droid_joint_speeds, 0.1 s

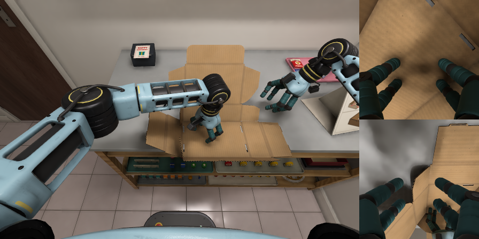R joints 56 56 -46 73 -87 93 11, 526 -339 893, 0 42 -91, -100 0 0, 45, tips 19 -30 131, 19 31 131, -19 30 131, -19 -30 131. L joints 76 -3 -92 71 -103 85 115, 439 -93 818, 0 0 -100, 76 65 0, 54, tips 18 35 131, 19 -35 131, -19 -35 131, -19 36 131. Torso joints 653. Base. Head 1 55. Camera 123 0 1343, 58 1 -82, 1 -100 0

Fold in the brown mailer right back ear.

[-0.21, -0.12, -0.08, -0.03, -0.08, -0.28, -0.08, 0.59, 0.000, 0.000, 0.000, 0.000, 0.000, 0.000, 0.000, 0.000, 0.000, 0.000, 0.000, 0.000, 0.00, 0.00, 0.00, 0.00, 0.00, 0.00, 0.00, 0.50, 0.000, 0.000, 0.000, 0.000, 0.000, 0.000, 0.000, 0.000, 0.000, 0.000, 0.000, 0.000, 0.000, 0.000, 0.000, 0.00, 0.00, 0.00]
